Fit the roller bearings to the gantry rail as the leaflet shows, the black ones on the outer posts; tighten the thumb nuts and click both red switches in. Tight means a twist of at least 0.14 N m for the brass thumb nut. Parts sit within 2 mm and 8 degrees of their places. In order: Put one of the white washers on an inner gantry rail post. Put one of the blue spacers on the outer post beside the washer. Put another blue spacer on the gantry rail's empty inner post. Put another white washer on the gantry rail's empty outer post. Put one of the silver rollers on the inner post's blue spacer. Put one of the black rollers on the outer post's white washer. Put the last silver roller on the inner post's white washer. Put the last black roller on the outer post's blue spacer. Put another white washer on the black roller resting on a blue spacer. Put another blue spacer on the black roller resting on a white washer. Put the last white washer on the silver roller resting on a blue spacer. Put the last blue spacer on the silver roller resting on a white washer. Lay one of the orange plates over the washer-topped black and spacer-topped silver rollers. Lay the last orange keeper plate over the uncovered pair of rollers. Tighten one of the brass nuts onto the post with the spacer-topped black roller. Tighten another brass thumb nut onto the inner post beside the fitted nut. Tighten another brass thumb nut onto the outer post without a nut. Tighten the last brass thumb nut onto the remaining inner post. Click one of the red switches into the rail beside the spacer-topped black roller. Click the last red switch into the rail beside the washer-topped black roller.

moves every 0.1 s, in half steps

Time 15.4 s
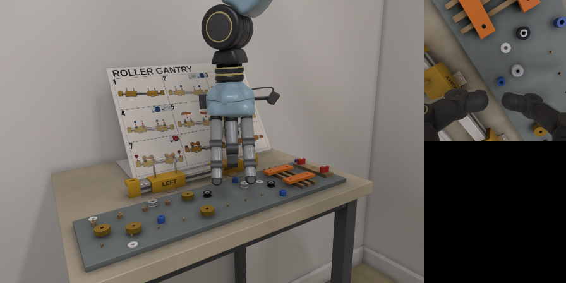C515 R508556408500600500496500400015t500479658i530624657m500518660r470623658e577404370

R509526480
R503516494
hold
R500498500
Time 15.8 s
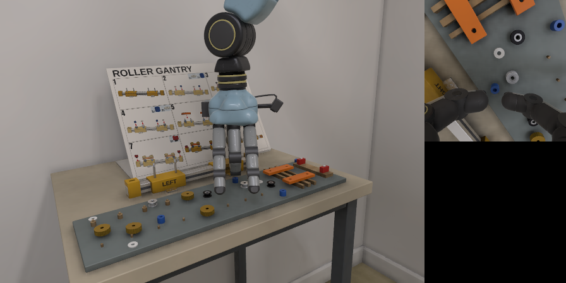C515 R509559407500600500496500400015t500479658i530624657m500518660r470624657e576405370

hold
R500502500
R501512499
R501520499
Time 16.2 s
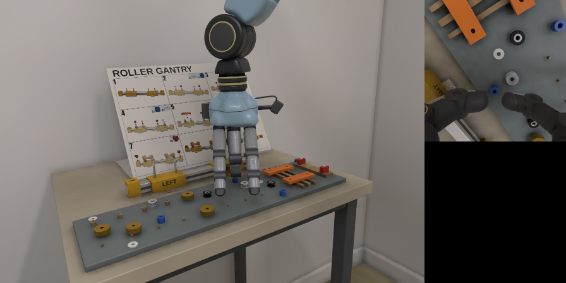C515 R509561407500600500496500400015t500479658i530624657m500518660r470624657e576406370

R500522500
R500520500
hold
hold
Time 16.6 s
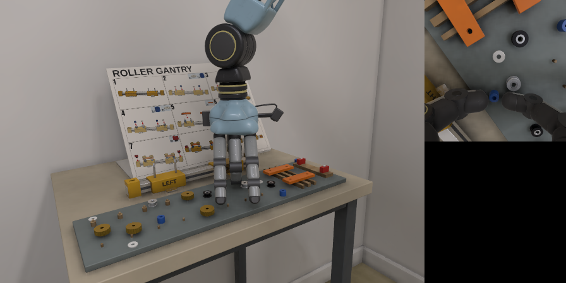C515 R509564407500600500496500400015t500479658i530624657m500518660r470624657e575408371

hold
R500500500
Rt500502500m500498500
Rt500505500m500495500
hold
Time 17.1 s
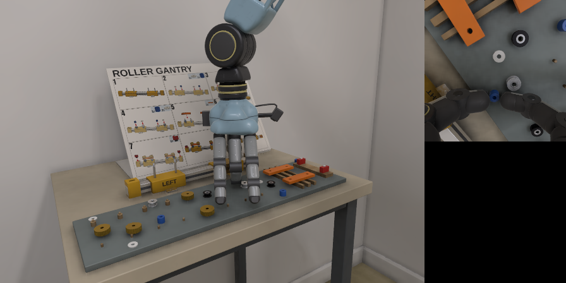C515 R509564407500600500496500400012t500481658i530624657m500516660r470624657e575408371

Rt500504500m500495500
Rt500504500m500495500
Rt500499500m500499500
Rt500500499i500498502m500497498r500497503
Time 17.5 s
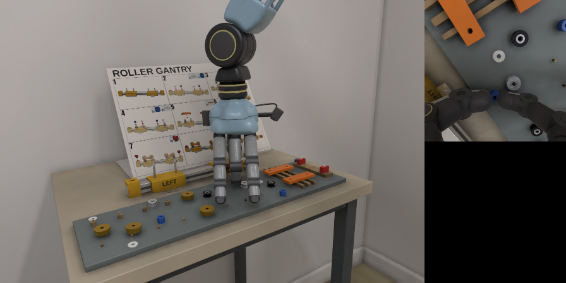C515 R509564407500600500496500400006t500484658i530624657m500513661r470624657e575408371

Ri500496504r500494505
R500498500t500502499i500495505m500497499r500493506
R500480503i500493506r500492506
R500462508t500503499i500493505r500492506
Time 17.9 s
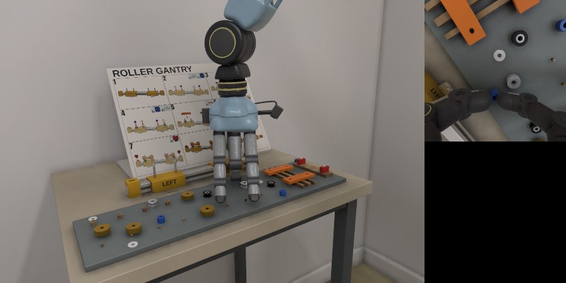C515 R509561407500600500496500400005t500483658i530618663m500512660r470616664e575407371

R502450534i500496503
R504450560i500495503
R503454579
R503460582
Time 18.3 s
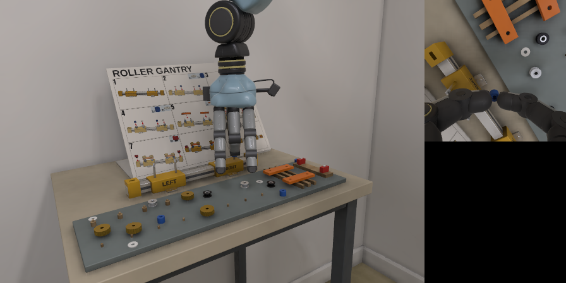C515 R510551420500600500496500400005t500484658i530612667m500512661r470612667e580405373

R503468577
R502474567i500499501r500499501
R503486550
R500498530
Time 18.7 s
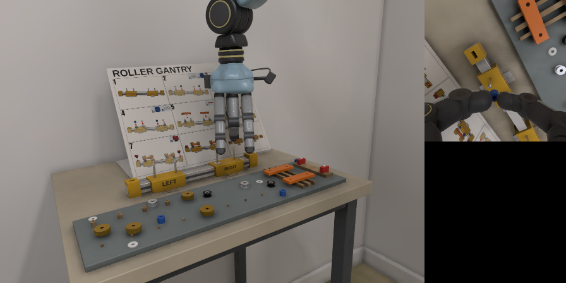C515 R510547433500600499496499400005t500484658i530611668m500512661r470611668e584408378

R501502513
R501500504
hold
hold
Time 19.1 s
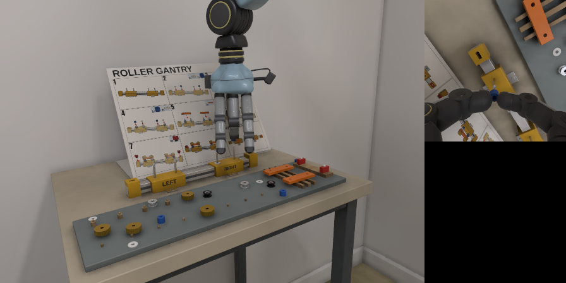C515 R510547434500600500496500400005t500484658i530611668m500512661r470611668e584409379

R500506500
R500512500
R500516500
R500514500
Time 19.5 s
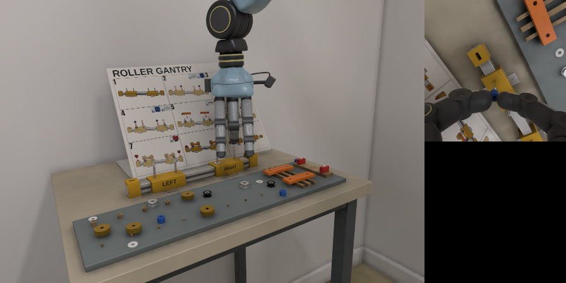C515 R510549434500600500496500400005t500484658i530610668m500512661r470611668e583410379

R501512499
R501512499
R499516499
R499520499
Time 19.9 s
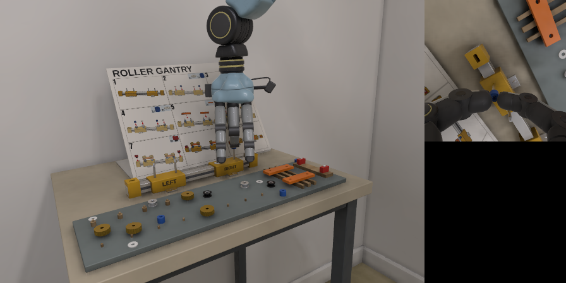C515 R510552434500600500496500400005t500484658i530610668m500512661r470611668e583412380

R500520500
R500520500
R500522500
R501522499
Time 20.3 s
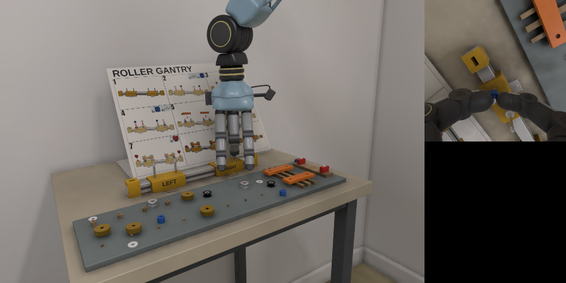C515 R510557434500600500496500400005t500484658i530610668m500512661r470611668e582415381

R501516499
R500510500
hold
hold
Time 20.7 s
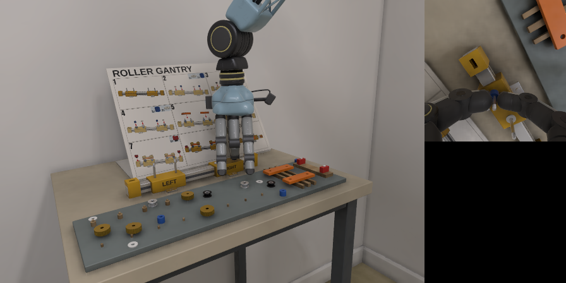C515 R510559434500600500496500400005t500484658i530610668m500512661r470611668e581417382

hold
Rt500501499
Rm500499500
Rt500499500m500501500
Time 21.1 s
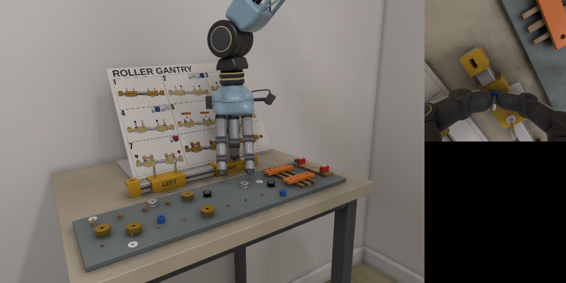C515 R510559434500600500496500400005t500484658i530610668m500512661r470611668e581417382

hold
Rt500498500m500502500
Rt500496500i500506496m500505500r500506496
Ri500510493r500509493
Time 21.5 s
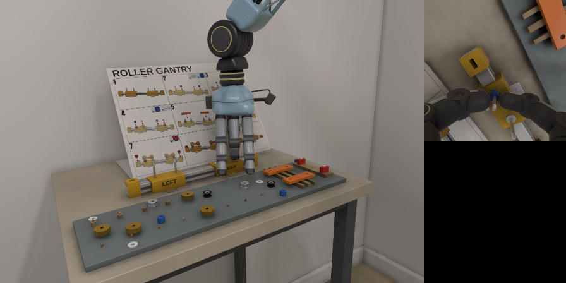C515 R510559434500600500496500400011t500481658i530614666m500516661r470615665e581417382

Ri500510492r500510492
Rt500499500i500507494r500505496
Ri500505496r500505496
R499496499r500505496
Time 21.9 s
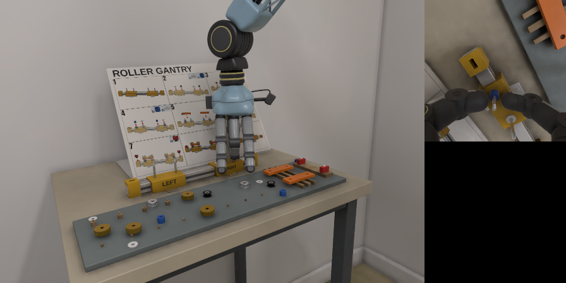C515 R510559434500600500496500400015t500480658i530624658m500518661r470622660e581417382

R499474499i500502499
R503452494e506464483
R515448472500490500500r500502498
R524462444500478500500r500501499
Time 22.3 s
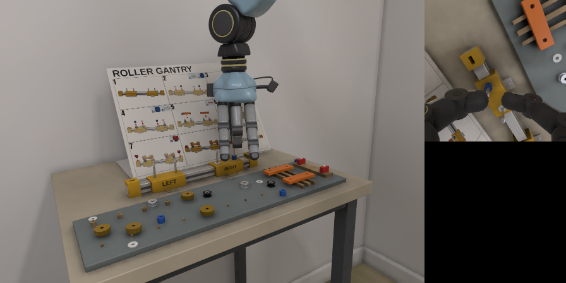C515 R512551430500600500501500400015t500479658i530624658m500518661r470624657e583410379

R535486423500472500500
R541504412500470500500
R544514409499470499500
R543514408499468499500
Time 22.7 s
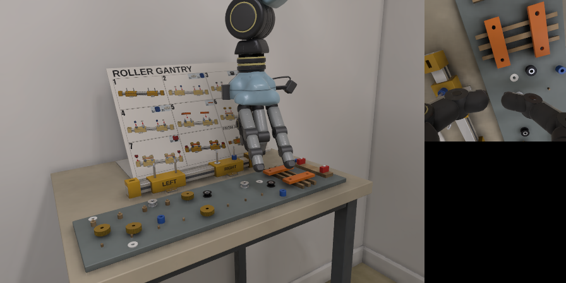C515 R519551414500600501520501402015t500479658i530623658m500518661r470624657e587399373

R543516408497468500500
R543516408499470501500
R539516416499472499500
R535518426499476499500
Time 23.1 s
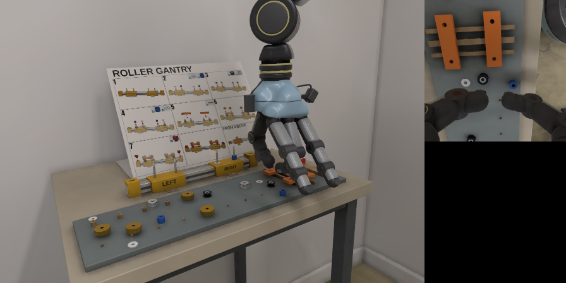C515 R529555393500600501544501410015t500479658i530623658m500518661r470624657e589392369

R523522451499484499500
R512524475499492499500
R503516492499496499500
R501506499
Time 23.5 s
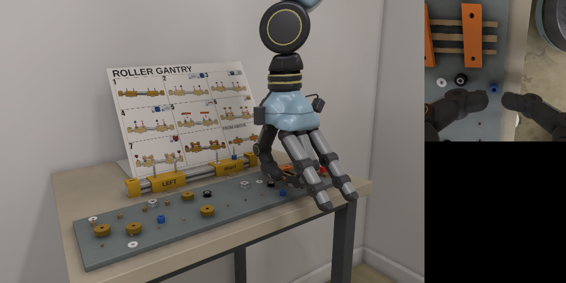C515 R531559388500600500549500413015t500479658i530623658m500518661r470624657e587392367

hold
hold
R499512501
R499522501
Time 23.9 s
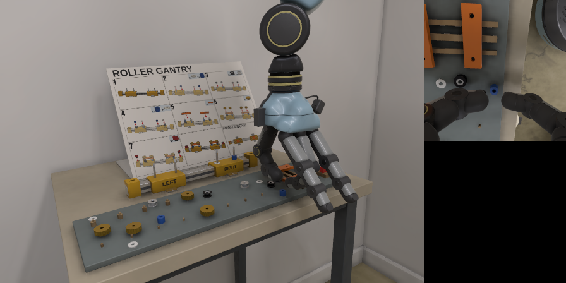C515 R531561388500600500549500413015t500479658i530623658m500518661r470624657e587393368

R500526500
R500520500
R500510500
hold
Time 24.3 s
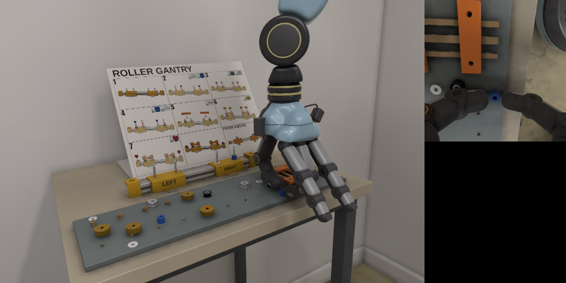C515 R531564388500600500549500413015t500479658i530623658m500518661r470624657e585396369

hold
Rt500502500m500497499
Rt500505500m500494499
Rt500505500
Rt500504500m500495500
Rt500504500m500495500
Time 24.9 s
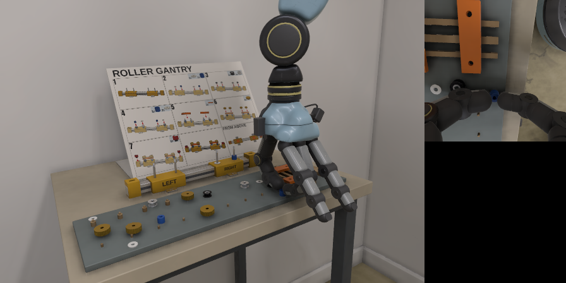C515 R531564388500600500549500413006t500484658i530623658m500513660r470624657e585396369

Rt500500499m500498499
R500498500i500498501m500497498r500495504
R494478503t500501498i500496503r500493506
R481456506499502501500t500503499i500496503m500496499r500492506
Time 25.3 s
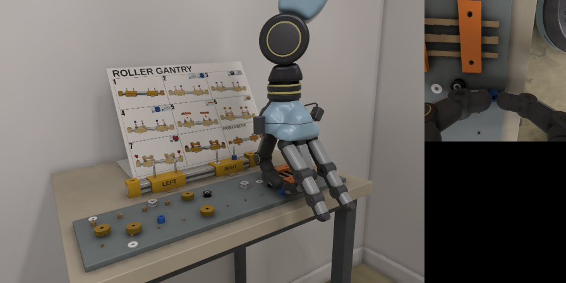C515 R531562388500600500549500413005t500483658i530618663m500512660r470621660e586395369

R450452522500504500500i500499501m500497499r500492506
R422466537500506500500
R401476544m500496498r500495503
R401480546500504500500
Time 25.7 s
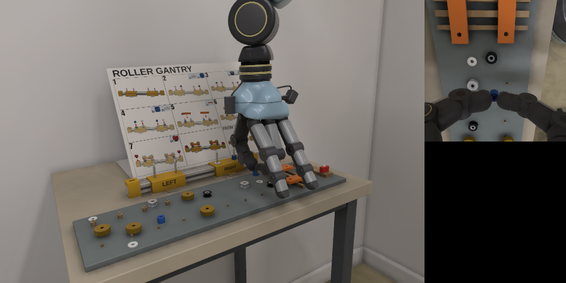C515 R516554395500600500547500412005t500483658i530617664m500512661r470612666e585397370

R402478545500506500500
R401480544501506501500
R401482546501506501500
R402482545
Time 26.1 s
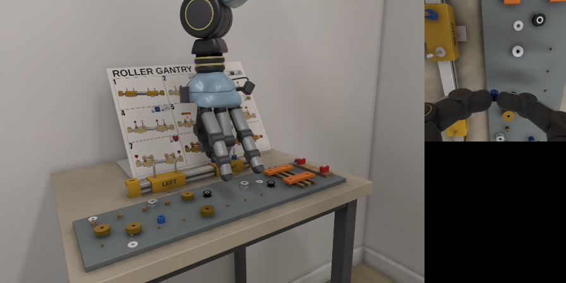C515 R495550405500600499543499410005t500483659i530617664m500512661r470610667e577407372

R405482542501504501500
R414484537501504501500
R437492526501504501500
R461502517
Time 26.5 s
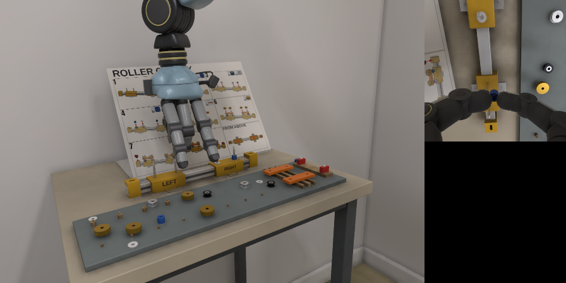C515 R478546413501600499540499408005t500483659i530617664m500512661r470611667e568420372

R483504508
R494502503
hold
R501500501501500501500
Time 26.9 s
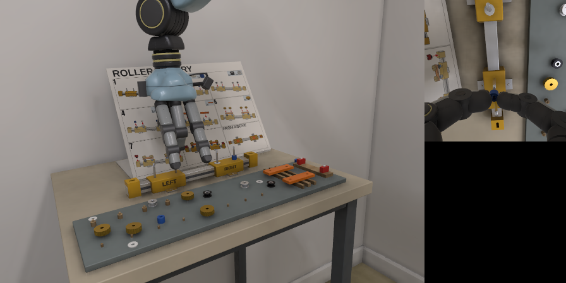C515 R476547414500600499540499408005t500483659i530617664m500512661r470610667e566422372

hold
hold
R500504497
R500512497
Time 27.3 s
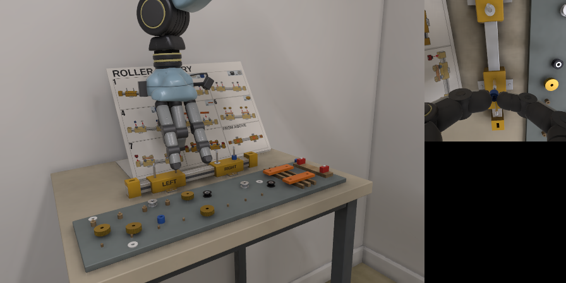C515 R476547414499600500540500408005t500483659i530617664m500512661r470610667e567422372

R501514499
R500512500
R500510500
R500512500
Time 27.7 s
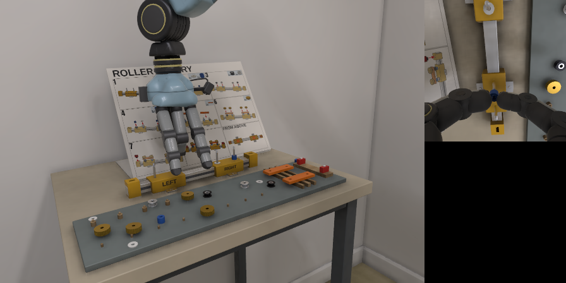C515 R476550414500600500540500408005t500483659i530617664m500512661r470610667e566423372

R500516500
R500520500
R501522499
R501522499
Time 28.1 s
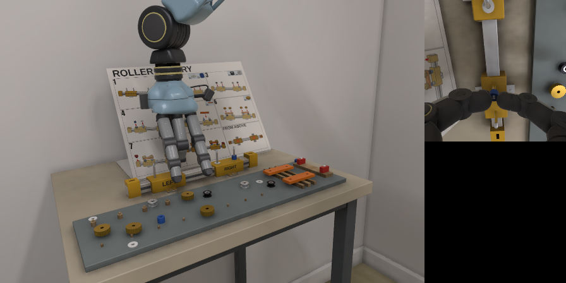C515 R476554414500600500540500408005t500483659i530617664m500512661r470610667e565425373

R500522500
R500520500
R500516500
R500510500
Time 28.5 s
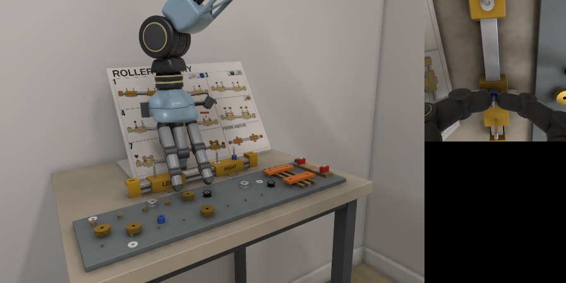C515 R476558414500600500540500408005t500483659i530617664m500512661r470610667e564428373

R500506500
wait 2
Rt500502499m500497498
Rt500501500m500499500
Rt500499500m500501500
hold
Rt500498500m500502500
Rt500498500
Rt500497500i500502498m500504500r500504498
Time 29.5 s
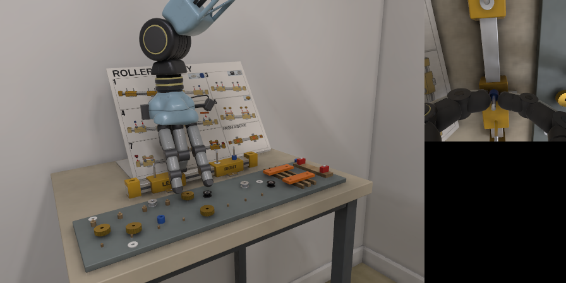C515 R476559414499600500540500408008t500482659i530617664m500513661r470610667e564429373

Rt500497500i500505496m500505500r500509494
Rt500498499i500505495r500510493
Ri500505496r500508494
R500494500i500505496r500505495
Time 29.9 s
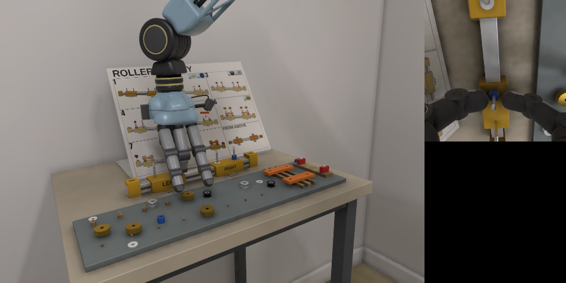C515 R476559414499600500540500408015t500479658i530619662m500518661r470622660e564429373

R500472500
R497450494500504500500i500504496r500502498
R480450472500516500500
R459466445501530499500
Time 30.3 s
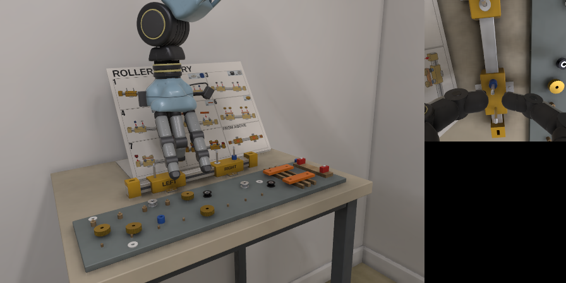C515 R474551412499600500535500406016t500479658i530624658m500518661r470621660e565423371

R443494425500538497500r500505496
R436508417500542500500
R436518417500542500500r500502498
R438518416500542500500
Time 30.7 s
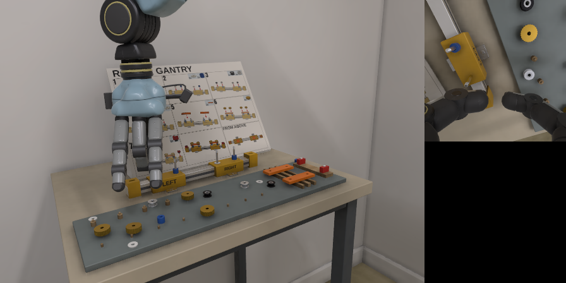C515 R461551396500600500506500400016t500479658i530624657m500518661r470625657e554425360

R438520413500542500500
R438518416500540500500
R440520422500538500500
R447522429500534500500
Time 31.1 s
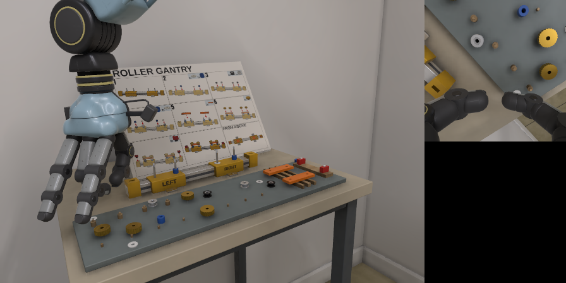C515 R448556378500600499476499403016t500479658i530625657m500518661r470625657e544431348

R465524454501522501500
R482526475501512501500
R495516494
hold
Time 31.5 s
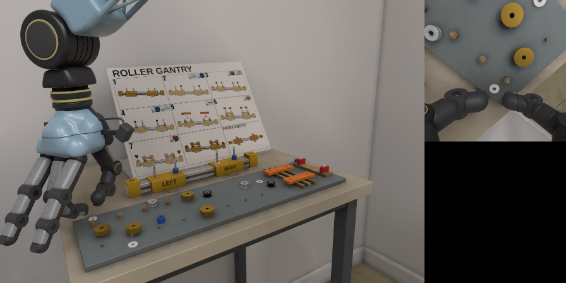C515 R443560371500600500465500407016t500479658i530625657m500518661r470625657e540436343

hold
R501500499
hold
R500500500
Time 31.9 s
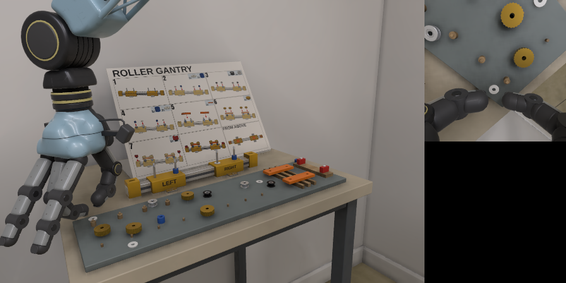C515 R443561371500600500465500406016t500479658i530625657m500518661r470625657e540436343

R501506501
R500518500
R500526500
R500524500
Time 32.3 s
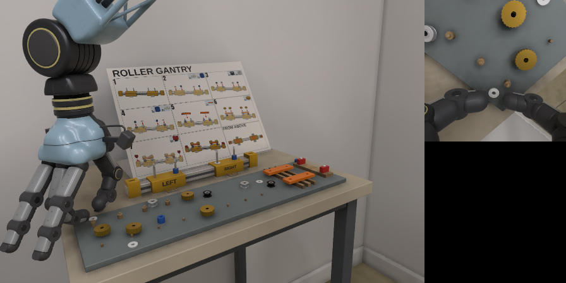C515 R443564371500600500465500406016t500479658i530625657m500518661r470625657e539438343

R500514500
R501506499
hold
hold
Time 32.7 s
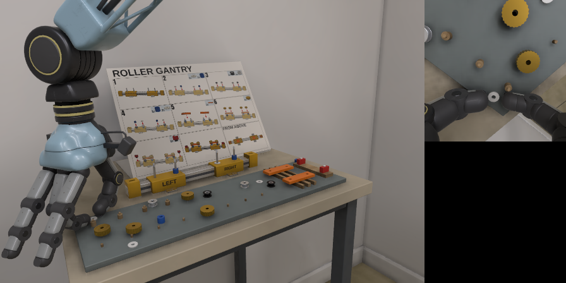C515 R443565371500600500465500406015t500479658i530625657m500518660r470625657e539439343

Rt500502500m500498500
Rt500505500m500495500
hold
Rt500504500m500495500
Rt500503500m500495500
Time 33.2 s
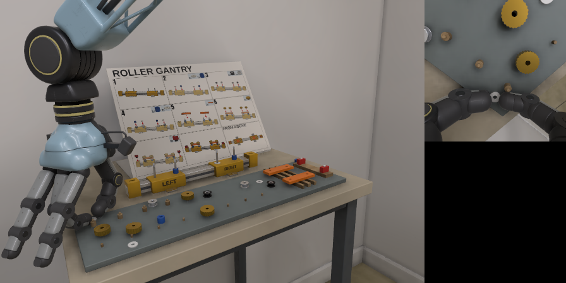C515 R443565371500600500465500406008t500483658i530625657m500514660r470625657e539439343

Rt500499500m500499500r500499501
R500500503t500500499i500495504m500497498r500495504
R503482506i500493506r500493506
R507460513500502500500t500502499i500493505m500496499r500493506
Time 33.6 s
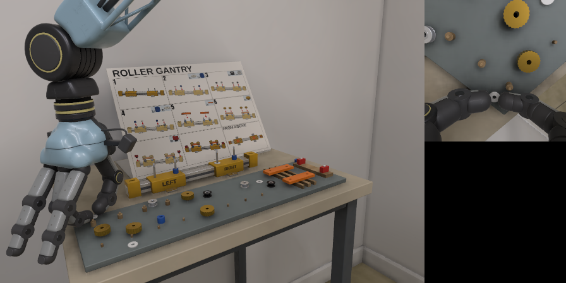C515 R444563372500600500465500406007t500483658i530619661m500514660r470620661e539438343

R520448536i500494505m500497499r500492506
R535454563500504500500i500494504r500495504
R546466581i500495504r500496503
R548470584499504499500i500496503r500497502
